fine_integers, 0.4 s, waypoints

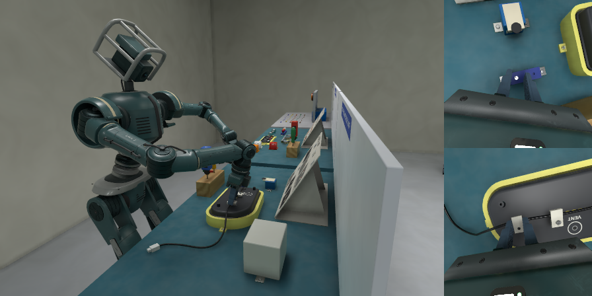R 484 -39 79, -26 -1 -96, -1 100 -1, 21. L 429 323 53, 46 -20 -87, -41 -91 0, 25. Base. Camera 804 -916 524, -36 90 -25, 93 36 -4
48391,-3924,7883,176,-28740,101,2051,42874,32294,5307,28684,-6199,7699,2506,0,0,0

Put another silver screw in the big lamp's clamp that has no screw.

48393,-3919,7890,177,-28740,100,1779,42926,32326,3824,28737,-6207,7572,2506,1,-7,-2
